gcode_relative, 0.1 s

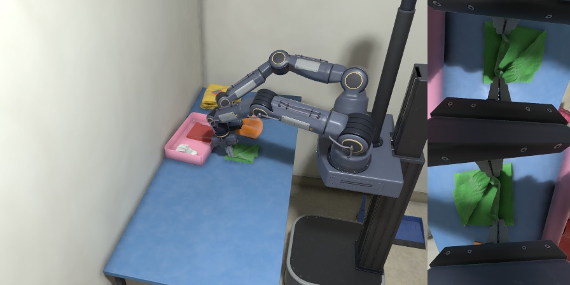R 567 -112 31, -27 7 -96, 96 3 -27, 2. L 562 -4 32, -27 -9 -96, -96 -3 27, 2. Base. Camera 223 1352 1159, 24 -76 -60, -96 -27 -3

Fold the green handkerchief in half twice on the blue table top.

T1 G91 G1 X1.0 Y0.0 Z-1.2 A0.0 B0.0 C0.0 S3.7
T2 G91 G1 X0.0 Y0.0 Z0.0 A-0.2 B0.1 C0.0 S0.0
